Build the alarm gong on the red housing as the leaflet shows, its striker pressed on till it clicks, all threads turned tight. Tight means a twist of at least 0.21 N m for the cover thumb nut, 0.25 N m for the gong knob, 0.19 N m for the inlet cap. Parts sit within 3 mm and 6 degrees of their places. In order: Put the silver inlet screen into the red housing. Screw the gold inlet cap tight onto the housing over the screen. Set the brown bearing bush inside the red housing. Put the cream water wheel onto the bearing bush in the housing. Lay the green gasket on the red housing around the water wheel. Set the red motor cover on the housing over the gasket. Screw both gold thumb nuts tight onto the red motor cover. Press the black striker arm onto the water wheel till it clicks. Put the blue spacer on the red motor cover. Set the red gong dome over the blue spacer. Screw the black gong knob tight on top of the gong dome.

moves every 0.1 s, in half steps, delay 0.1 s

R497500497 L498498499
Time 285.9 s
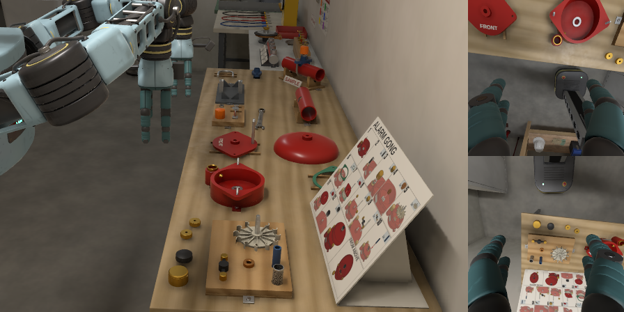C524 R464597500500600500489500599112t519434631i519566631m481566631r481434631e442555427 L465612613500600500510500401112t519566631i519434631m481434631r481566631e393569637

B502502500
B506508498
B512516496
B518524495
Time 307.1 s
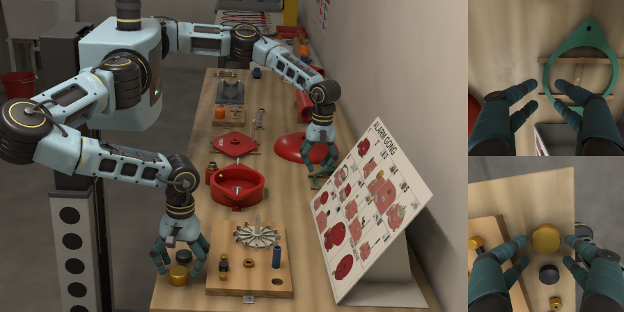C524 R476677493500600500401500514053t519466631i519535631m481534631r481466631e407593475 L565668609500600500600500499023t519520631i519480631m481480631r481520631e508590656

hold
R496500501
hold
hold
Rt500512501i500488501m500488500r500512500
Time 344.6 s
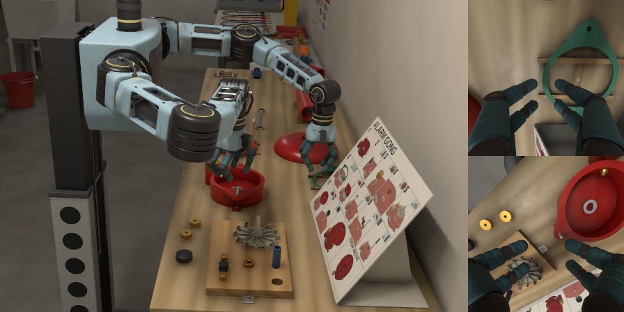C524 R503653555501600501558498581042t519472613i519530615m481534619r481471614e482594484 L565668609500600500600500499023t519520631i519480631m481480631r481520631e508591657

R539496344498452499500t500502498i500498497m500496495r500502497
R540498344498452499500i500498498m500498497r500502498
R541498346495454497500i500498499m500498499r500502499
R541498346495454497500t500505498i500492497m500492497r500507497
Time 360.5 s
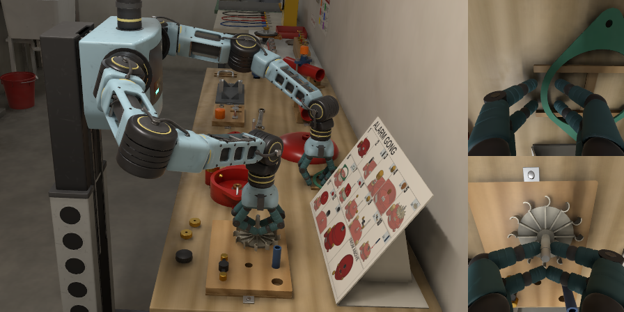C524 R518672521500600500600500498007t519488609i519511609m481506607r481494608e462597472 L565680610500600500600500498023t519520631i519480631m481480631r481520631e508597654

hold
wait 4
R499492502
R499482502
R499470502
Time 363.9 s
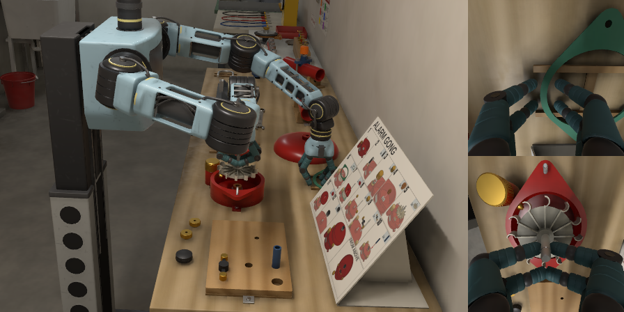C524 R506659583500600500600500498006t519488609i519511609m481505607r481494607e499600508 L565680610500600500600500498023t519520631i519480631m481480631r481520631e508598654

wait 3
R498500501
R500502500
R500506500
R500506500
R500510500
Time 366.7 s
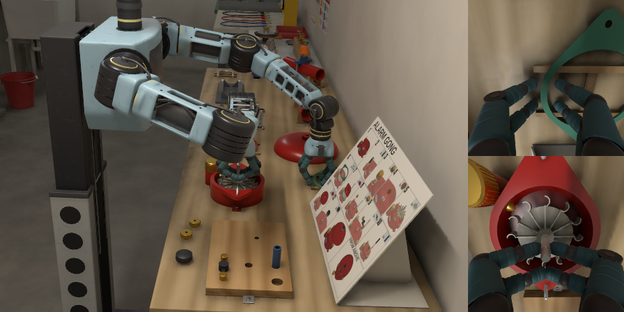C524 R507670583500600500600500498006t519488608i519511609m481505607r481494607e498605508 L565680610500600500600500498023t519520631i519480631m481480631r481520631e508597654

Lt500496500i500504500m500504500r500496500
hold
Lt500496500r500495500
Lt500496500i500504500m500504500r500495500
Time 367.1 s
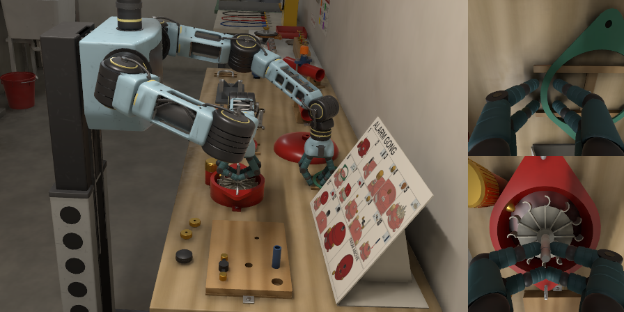C524 R507670583500600500600500498006t519488608i519511609m481505607r481494607e498605508 L565680610500600500600500498017t519517631i519483631m481483631r481517631e508597654

Lt500496500r500496500
Lt500496500i500504500m500504500r500495500
Lt500496500i500504500m500504500r500495500
Lt500496500
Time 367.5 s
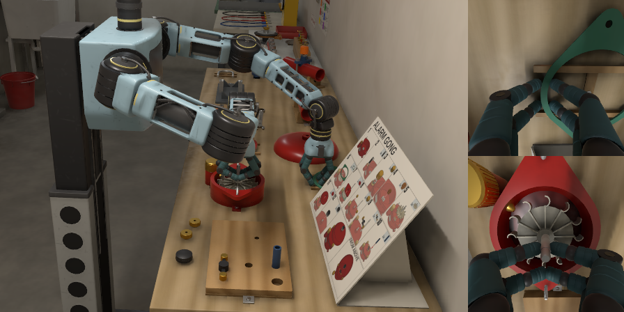C524 R507670583500600500600500498006t519488608i519511609m481505607r481494607e498605508 L565680610500600500600500498009t519512631i519487631m481487631r481512631e508597654

Lt500498499i500503499m500503499r500496499
Lt500493496i500513494m500513494r500487494
L498500501t500487493i500522489m500522489r500479488
Lt500485492i500524487m500524487r500476486
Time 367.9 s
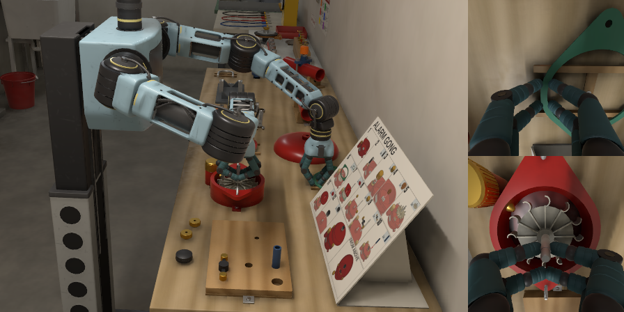C524 R507670583500600500600500498006t519488608i519511609m481505607r481494607e498605508 L565680610500600500600500498006t518510630i519488630m481488630r481510631e508597654

L496502501t500486493r500477487
Lr500478488
L496502501
Lt501487494
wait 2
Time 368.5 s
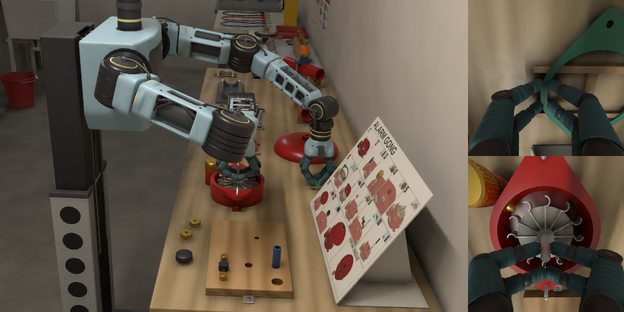C524 R507670583500600500600500498006t519488608i519511609m481505607r481494607e498605508 L565680610500600500600500498004t518510629i519489630m481489630r481509630e508598654

L498500501
hold
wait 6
R498500501t500503499i500495497m500497498r500503498 L496488501
Rt500500501i500500501m500500501r500500501 L494472502
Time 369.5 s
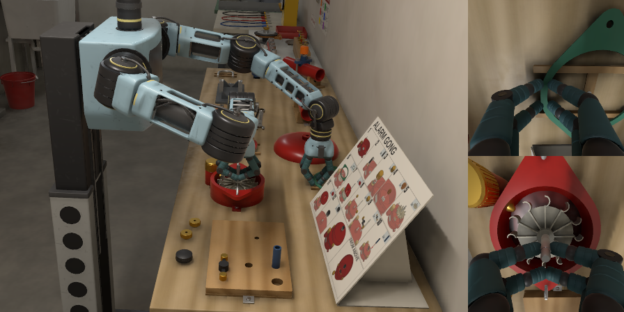C524 R507670583500600500600500498006t519488608i519511609m481505607r481494607e498605508 L565680610500600500600500498004t518510630i519489630m481489630r481509630e507598654

Rt500498500i500502500m500502500r500498500 L479454506
Rt500496499i500504499m500504499r500496499 L460444512
Rt500491499i500509499m500512500r500488500 L429438519
R498498501t500490500i500509500 L402438528
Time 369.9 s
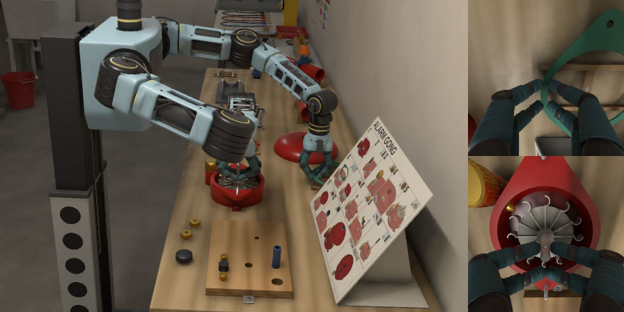C524 R507670583500600500600500498011t519486609i519513609m481508608r481492608e498605508 L563674611500600500600500498004t518510630i519489630m481489630r481509630e508593658

R498488501t500496500i500505500m500509501r500491501 L380438532
R498474501m500505501 L369438536
R498462501t500502500 L367438536
R496452495e503476495 L366438534
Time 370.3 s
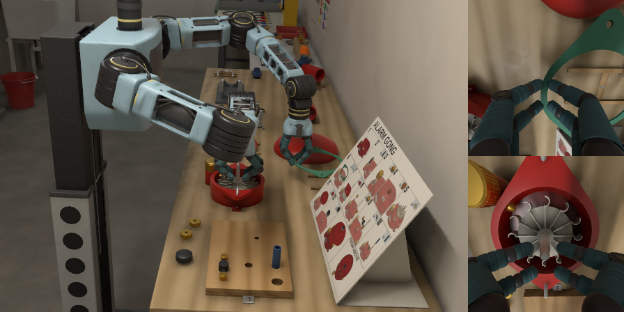C524 R507668583500600500600500498025t519479609i519520609m481519608r481481609e498605508 L546665615501600500600499498004t518510630i519489630m481489630r481509630e505583675

R494450475e494470475 L367442522
R492452446 L365448501e469458543
R486462406 L371462468e490466503
R482472372 L378476435
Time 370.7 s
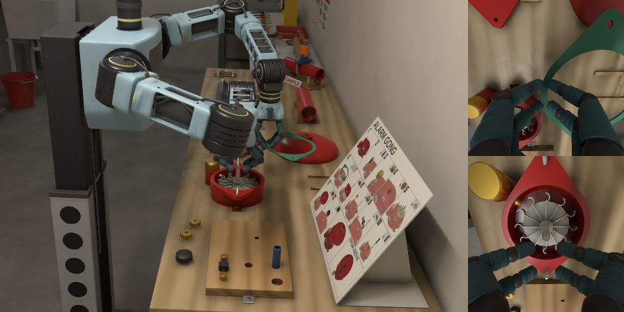C524 R506661580500600500600500498024t519480609i519520609m481520609r481480609e497600504 L526655619501600499600499499004t518510630i519489630m481489630r481509630e498575687

R479480348 L389486408
R478484337 L395494394
R477484335 L400496390
R478484337 L401500392
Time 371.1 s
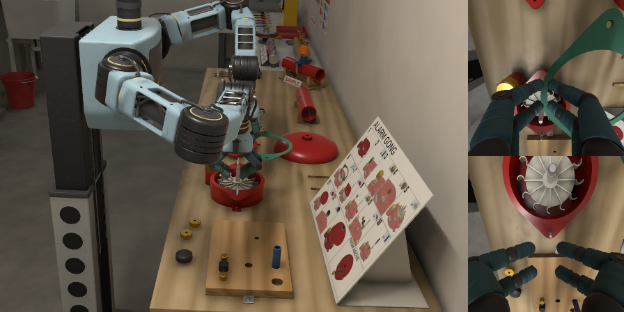C524 R504657559500600501600500498024t519480609i519520609m481520609r481480609e483596485 L507652608501600500600499499004t518510630i519489630m481489630r481509630e501571679

R477484342 L410512402
R477486348 L422526415
R480488370 L447542443
R484490400 L470548469
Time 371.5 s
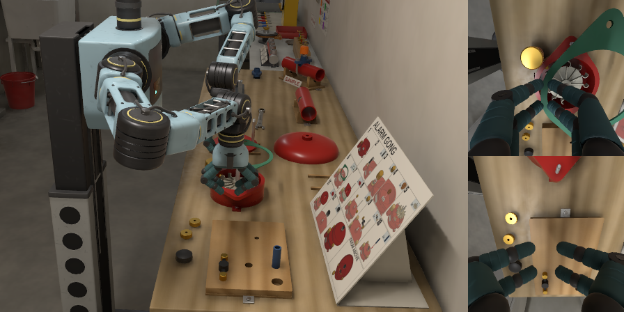C524 R500654533500600501600500499024t519480609i519520609m481520609r481480609e457592470 L493654591500600501600500498004t518510630i519489630m481489630r481509630e506572661

R490494440 L487538491
R496496472
R497498490 L499508504
L499502502
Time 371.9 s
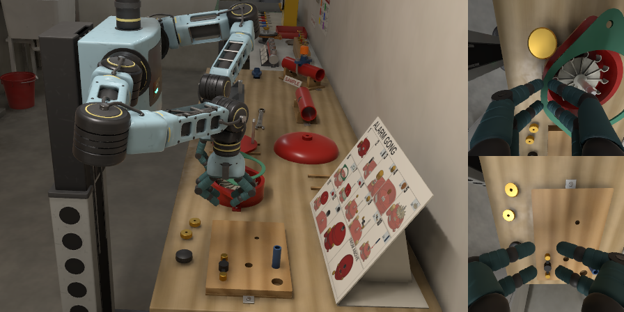C524 R498653520500600500600500498024t519480609i519520609m481520609r481480609e444589468 L489660587500600500600500499004t518510630i519489630m481489630r481509630e507575656

Le499494496
hold
hold
hold
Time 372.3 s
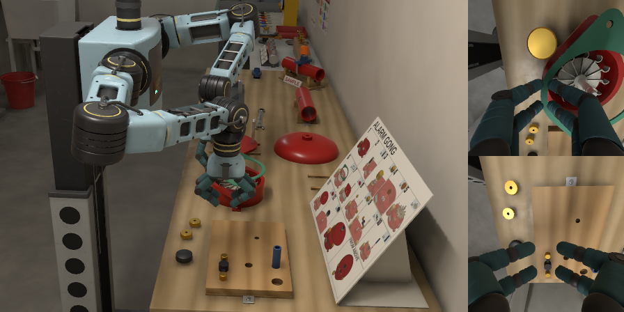C524 R498653519500600500600500498024t519480609i519520609m481520609r481480609e443589468 L489661587500600500600500498004t518510630i519489630m481489630r481509630e507575655

hold
hold
R499498504 L501500502
hold
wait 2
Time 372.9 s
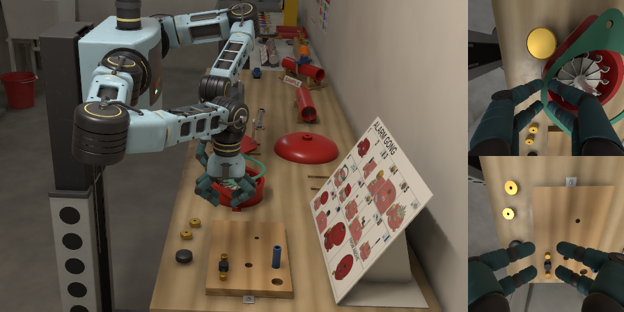C524 R498653520500600500600500498024t519480609i519520609m481520609r481480609e444589468 L490661587500600500600500498004t518510630i519489630m481489630r481509630e507575655

hold
L497500505t501488495m499523487r499478488
L498502507500502500500
L497504509
L497504509
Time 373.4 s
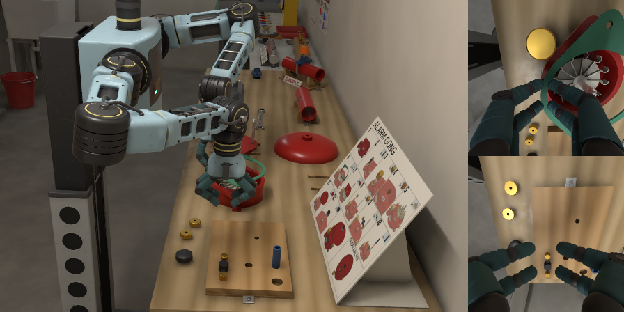C524 R499653520500600500600500498024t519480609i519520609m481520609r481480609e444589468 L490661588500600500600500498004t519510630i519489630m481489630r481509630e507575656

L497506509
L498506509498502499500
L498508507
L498510507
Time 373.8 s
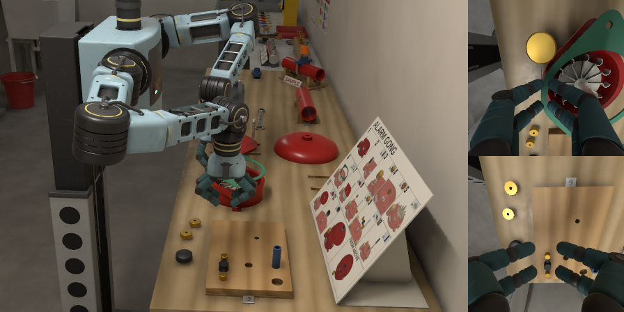C524 R499653520500600500600500498024t519480609i519520609m481520609r481480609e444589468 L490662589500600500600500497004t519510630i519489630m481489630r481509630e507575656

L497510505
L499510502
L499508502
L498508501
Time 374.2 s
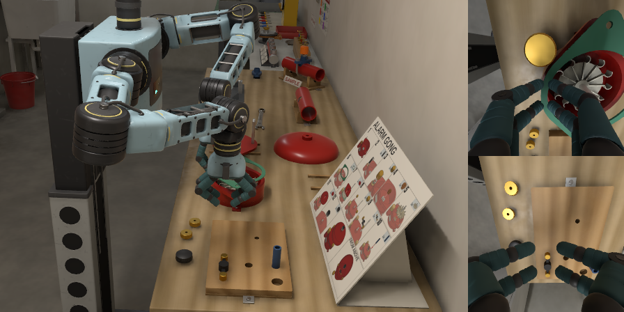C524 R499653520500600500600500498024t519480609i519520609m481520609r481480609e444589468 L490663589500600499600500497004t519510630i519489630m481489630r481509630e507576657

L499508502
L499512502
L499514502
L496516501
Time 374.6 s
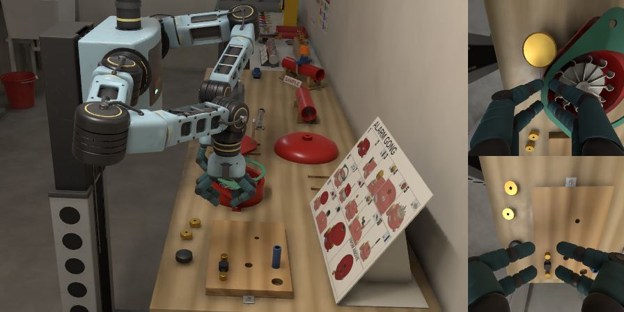C524 R499653520500600500600500498024t519480609i519520609m481520609r481480609e444589468 L490665589500600499600500497004t519510630i519489630m481489630r481509630e507577656

L496516501
L497516503
L499514502t500488494i500517491m500518491r500481489
L499498502t499503503i500494504m500495504r500503503
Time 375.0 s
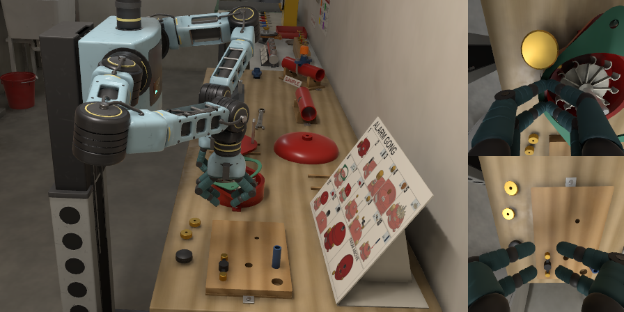C524 R499653520500600500600500498024t519480609i519520609m481520609r481480609e444589468 L489667589500600499600500497000t519507629i519496627m481495627r481505628e507578656

Lt499500503i500496505m500497504r500500503
Lt500499502i500497504m500498503r500499502
Lt500496500i500501502m500501502r500497500
Li500502501m500502501
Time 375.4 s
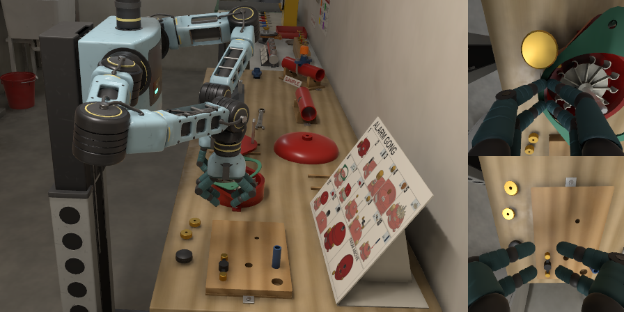C524 R499653520500600500600500498024t519480609i519520609m481520609r481480609e444589468 L490667589500600499600500497000t518508632i519494630m481493630r481507632e507578656

Lt500494498i500504499m500504499r500492497
hold
L499502502
hold
L499506502
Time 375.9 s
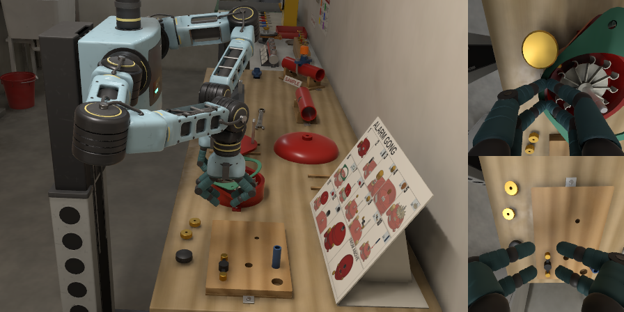C524 R499653520500600500600500498024t519480609i519520609m481520609r481480609e444589468 L489666589500600499600500497000t519506632i519494630m481494631r481506632e507578656

L499510502t500496498i500503498
L499516502m500503498r500494497
L499500502
Lt500493497i500507497m500507497r500489495
Lt500487493i500516492m500516492r500480489
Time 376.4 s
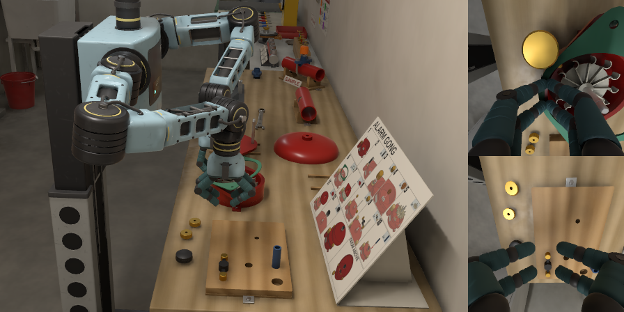C524 R498653520500600500600500498024t519480609i519520609m481520609r481480609e444589468 L489667589500600499600500497000t519507632i519495629m481494630r481506631e507578656

Lt500482490i500523487m500523487r500474484
hold
Li500523487
Lm500523487
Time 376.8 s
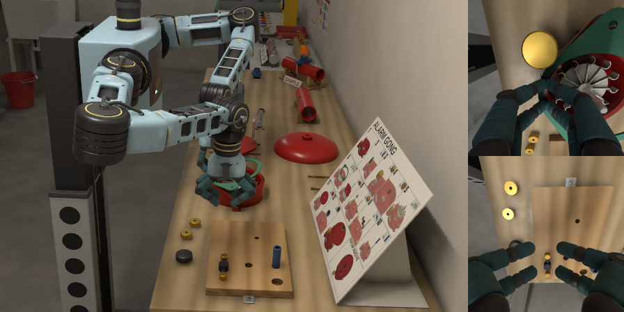C524 R499653520500600500600500498024t519480609i519520609m481520609r481480609e444589468 L489667589500600499600500497000t519505631i519495630m481494630r481504631e507578656

L499484502
L499458502
L509430502499500496500
L523410499500502492500
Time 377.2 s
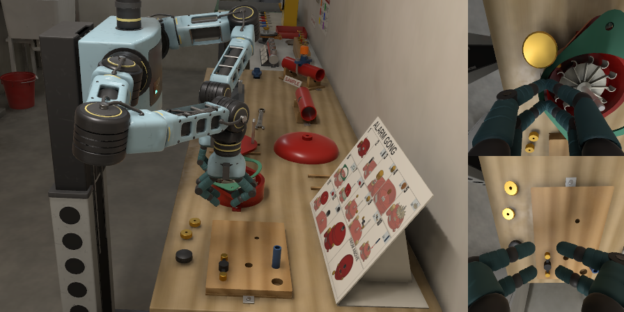C524 R499653520500600500600500498024t519480609i519520609m481520609r481480609e444589468 L490664589500600499600500497000t519505631i519495630m481494630r481504631e507577657

L547416496500502479500
L575438492501504468500
L597464489502506460500
L610482490502506460500
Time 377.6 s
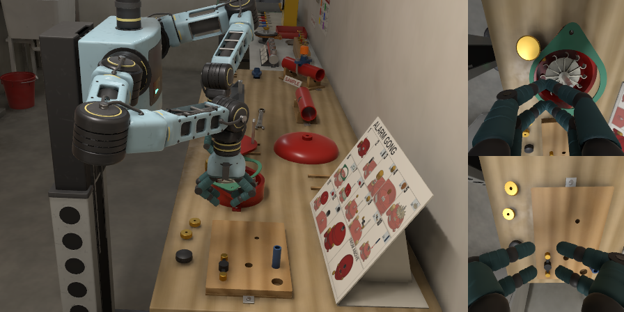C524 R498653520500600500600500498024t519480609i519520609m481520609r481480609e444589468 L496652589509600499599491496000t519505631i519495630m481494630r481504631e505569659

L605496493503506468500t500490495i500514493m500513493r500484491
L591504498500502479500t500497498i500504498m500503498r500494497
L563508500500502487500t500498499i500502499m500501499r500496498
L536506502t500498499i500502499r500496498
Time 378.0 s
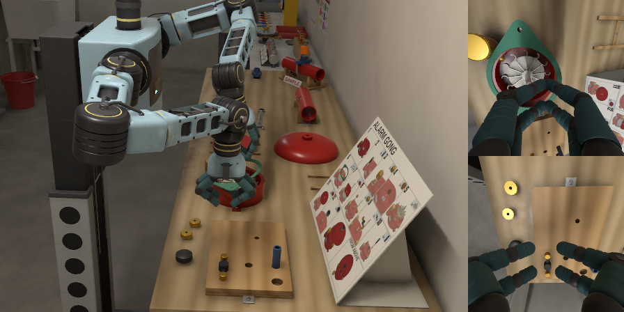C524 R499653520500600500600500498024t519480609i519520609m481520609r481480609e444589468 L513650587527596499596473493000t519505631i519494630m481493630r481505631e505567657

Lt500498499i500502499r500496498e499496496
hold
hold
hold
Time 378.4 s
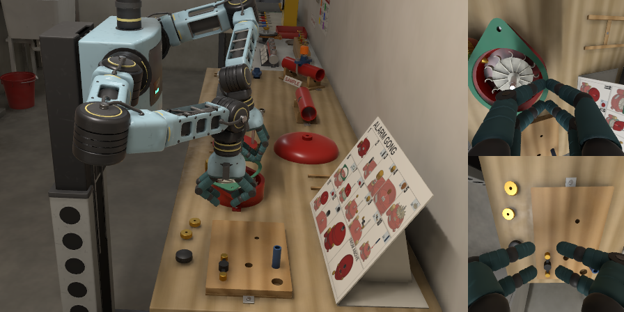C524 R499653520500600500600500498024t519480609i519520609m481520609r481480609e444589468 L518651587529596499595471492000t519506631i519493630m481492630r481505631e505567657

Lt500498499i500502499m500502499r500497498
Lt500503500i500497500m500498500r500502499
Lt500511500i500490500m500490500r500511500
Lt500515501i500486501m500486501r500516501
Li500488501r500514501
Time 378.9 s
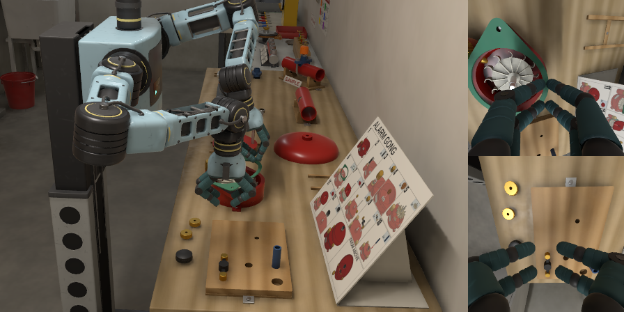C524 R499653520500600500600500498024t519480609i519520609m481520609r481480609e444589468 L518651587530596499595470492003t519510631i519490630m481490630r481508631e505567657

Lt500506500m500494501r500508500
Li500497500m500498500
hold
L499502502t500499500
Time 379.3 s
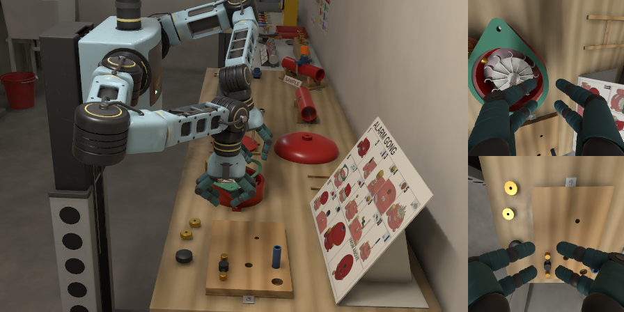C524 R499653520500600500600500498024t519480609i519520609m481520609r481480609e444589468 L518651587530596499595470492026t519521631i519479631m481479631r481521631e505567657

L501512502i500501500
L504522501501500502500m500501500r500499500
L507532502
L509534502
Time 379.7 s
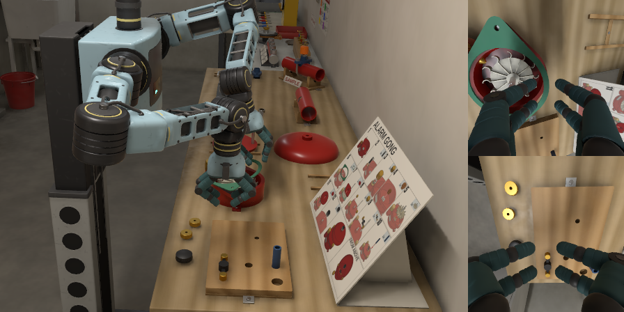C524 R499653520500600500600500498024t519480609i519520609m481520609r481480609e444589468 L519653586529596499595471492025t519520631i519479631m481479631r481521631e505568657

L509536502501500502500
L509532502
L505522503
hold
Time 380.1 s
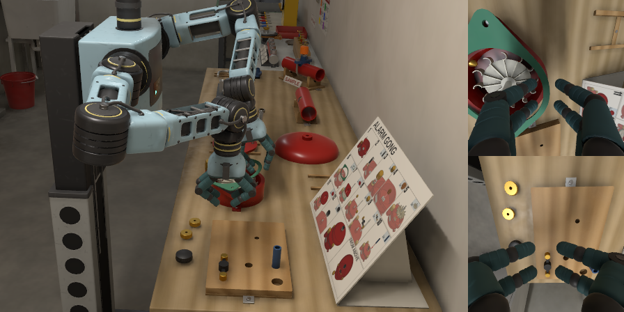C524 R499653520500600500600500498024t519480609i519520609m481520609r481480609e444589468 L521659586528596500596472492025t519520631i519480631m481480631r481520631e506571655

hold
L498500501
hold
Lt500498500i500501500m500501500r500499500
Lt500495500i500505500m500505500r500495500
Lt500495500
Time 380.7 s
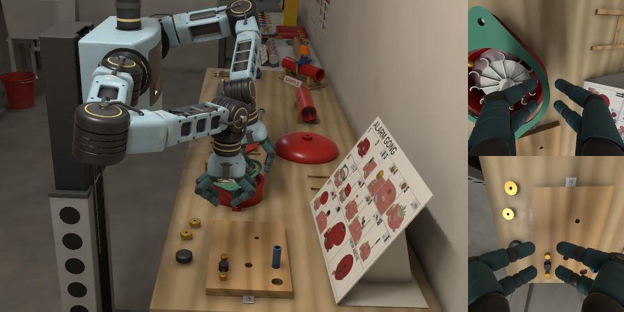C524 R499653520500600500600500498024t519480609i519520609m481520609r481480609e444589468 L521660586528596500596472492023t519519631i519480631m481480631r481520631e506572655

Lt500495500i500505500m500505500r500495500
Lt500495500i500505500m500505500r500495500
Lt500495500i500505500m500505500r500495500
Lt500495500i500505500m500505500r500495500
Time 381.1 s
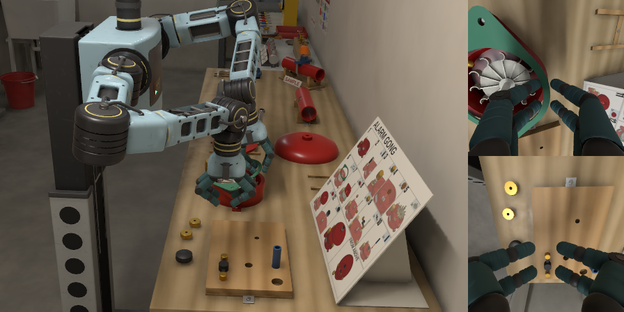C524 R499653520500600500600500498024t519480609i519520609m481520609r481480609e444589468 L521660586528596500596472492010t519513631i519486631m481486631r481514631e506572655

Lt500499500i500505500m500505500r500495500
Lt500496498i500505498m500505498r500495498
Lt500490495i500515493m500515493r500486493
Lt500484491i500523487m500523487r500477487
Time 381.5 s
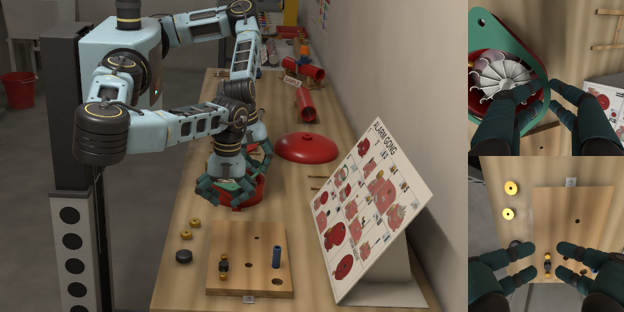C524 R499653520500600500600500498024t519480609i519520609m481520609r481480609e444589468 L521660586528596500596472492006t519511631i519488631m481488631r481511631e506572655

L501498504500498506500t500483491i500524486m500524486r500476486
L506498505500498513500t500488494i500518489m500519489r500481489
L509498508500496521500i500518490
L511500507499496523500t500501503i500499503m500499503r500501503
